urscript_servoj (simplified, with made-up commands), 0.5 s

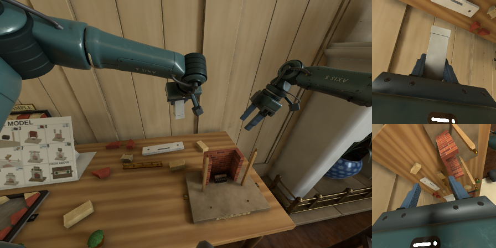R joints 111 35 -108 66 -49 79 118, 573 -172 282, 1 45 -89, -100 3 1, 68. L joints 129 14 -118 91 -102 80 -81, 584 103 352, 68 33 -65, -43 90 0, 37. Torso joints 334. Base. Camera 120 12 535, 84 11 -52, 13 -99 0
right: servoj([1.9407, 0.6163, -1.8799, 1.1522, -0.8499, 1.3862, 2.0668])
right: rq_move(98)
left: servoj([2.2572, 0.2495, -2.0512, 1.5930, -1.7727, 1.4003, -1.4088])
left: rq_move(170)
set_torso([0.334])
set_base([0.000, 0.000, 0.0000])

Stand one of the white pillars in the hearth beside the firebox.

right: servoj([1.9396, 0.6125, -1.8800, 1.1485, -0.8499, 1.3854, 2.0673])
left: servoj([2.2564, 0.2519, -2.0520, 1.5933, -1.7742, 1.3986, -1.4094])
left: rq_move(255)
set_base([-0.109, -0.058, -0.1401])
